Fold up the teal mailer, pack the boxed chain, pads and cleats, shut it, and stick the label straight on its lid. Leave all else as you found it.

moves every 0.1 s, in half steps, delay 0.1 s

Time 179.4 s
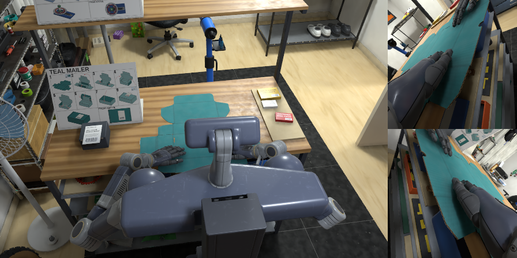C545 R541772466480597513417476551030t556604574i527643597m503654601r482644598l460623585e619757391 L465772459517597517427524436030t555396574i527357597m504346601r482356598l460377585e402750369

Rm504491509r500499501 Lm503510510
Rr501500500 Lm503509509
Rm505491510 Li501501501
Lm503510510r500500501
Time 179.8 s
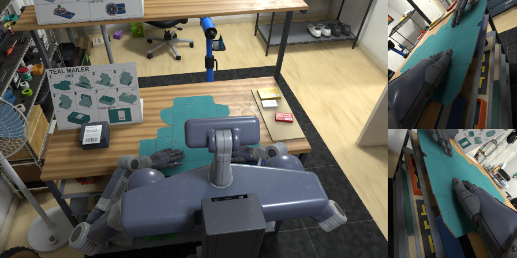C545 R541772465479597512417476550030t556604574i527643597m503654601r482645598l460623585e619756391 L464772458517597516426524437030t555396574i527356597m504346601r482355598l460377585e402750368

R500512497i501500500m505490510r500499500 L498512499i501502501m503511511 B498500500
R500512503m505491509r499500500 L496512505i501501500 B496500500
R499512507 L495514509 B493500500
R499512514m505490510r500500501 L496514515r500499499 B490500500
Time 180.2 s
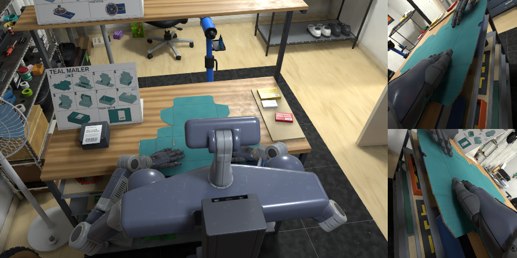C545 R541772465479597512417476550030t556604574i527643597m504654602r483645597l460623585e619757391 L464771458518597516426524437029t555396574i527358598m504346602r483356599l460377585e402750368

R498512519i499500500r500499500 L496514517493502505500i500500499 B488500500
R496512520 L496514520i500500498r500499498 B487500500
R497512523r501496504 L494514523i500500498r500498497 B486500500
R497512523r500500499 L494514523i500500498r500499498 B485500500
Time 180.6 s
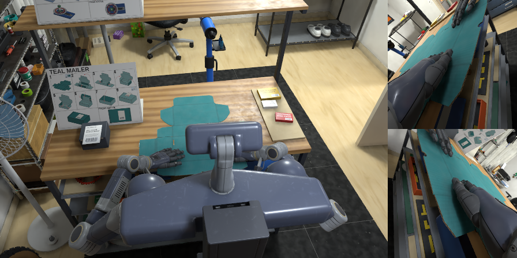C545 R541772465479597512417476550030t556604574i527643597m504654601r482644598l460623585e620756391 L464771458518597516426524437029t555396574i527358598m504346602r483355598l460377585e402750368

R498512522m504489510r500501498 L495514522i500499497r499499499 B486500500
R498514519 L495514519i501498495r499499498e485480534 B488500500
R497514516r500501497 L495514516i501497494m503511511 B490500500
R498512512r500501497 L496512512i501497494r500499498 B492500500
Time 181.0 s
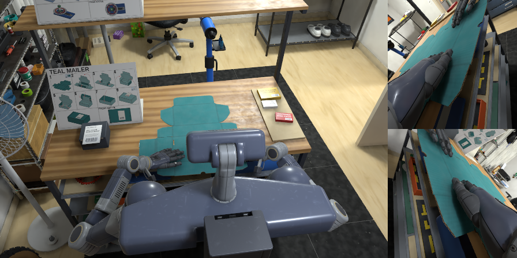C545 R541772464479597512417476550030t556604574i527643597m505653602r482644599l460623585e620756391 L464772457518597516426524437030t555396574i527356597m504346601r482355598l460377585e401749368

R501512506m504489511r500501497 L498512506i500499500r500499498 B495500500
Rr500501496
Li499503505r500499497
Rr501499498 Lr500499497
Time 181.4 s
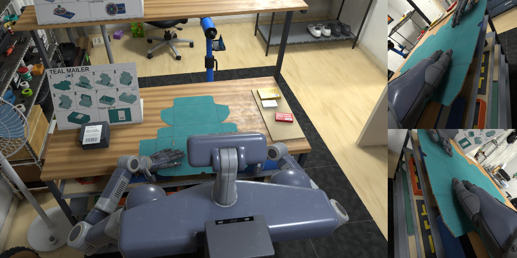C545 R541772464479597512417476549030t556604574i527643597m505654601r482645597l460623585e620755391 L464772457518597516426524437031t555396574i527354594m504346601r482355598l460377585e401748368

R501512496r500501500 Lm503512512r499498496
Rr500499503 Lr499498495
Lr499497494
Rm503489512r500499501 Lr499496493
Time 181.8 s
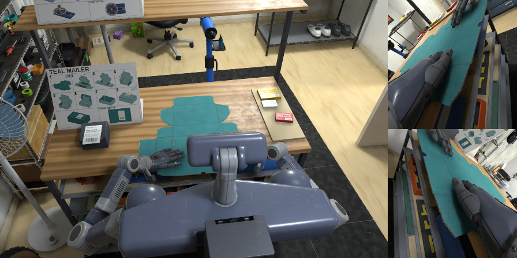C545 R541772464479597512417476549030t556604574i527643597m505654601r482645597l460623585e620755391 L464772457518597516426524437030t555396574i527356597m505346601r482355598l460377585e401748368

Lm503513512r499496492
Li500500499r500497496
Rm502488511 Li500501500r500499499
R500502497500500500500m502487512 L500502497500500500500m503513513
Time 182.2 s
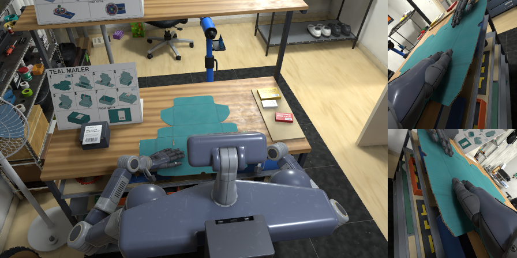C545 R541772464479597512417475549030t556604574i527643597m505654602r482645597l460623585e620755391 L464772457518597516426524437030t555396574i527356596m505346601r482353595l460377585e401748368

R502504488m502488511 L500504487
R505508475m501491508 L501508473
R508510465m500493507 L503510464m501509509
R506510464m500493506 L505508463m500509508
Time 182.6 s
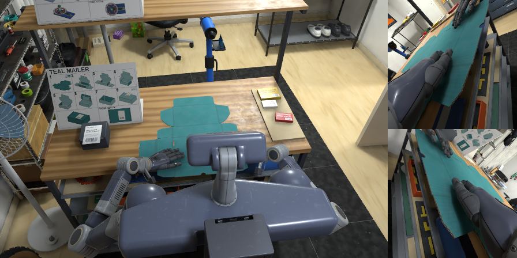C545 R541771462477596514417473549028t556604574i527643597m506650605r482645597l460623585e620757385 L465771455519596518427526437028t555396574i527357597m506349605r482352594l460377585e403750363

R503508477m500494506 L503508474
Rm501494506 Lm501509508
R503508497 L498510496m501507507
Rm500495505 Lm501507506
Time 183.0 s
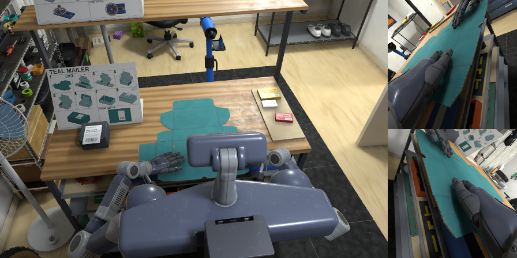C545 R542771458477596513417474549029t556604574i527643597m505651604r482645597l460623585e620757383 L465771451519597518427526437028t555396574i527357597m505349605r482352594l460377585e403751360

R503506497498498496500 L498508496m501506506
R503482497m500496504 L498490496m501506506
R504456501 L501472496498502506500
R514444521497498495500m500501499 L510468488500508513500m500504504
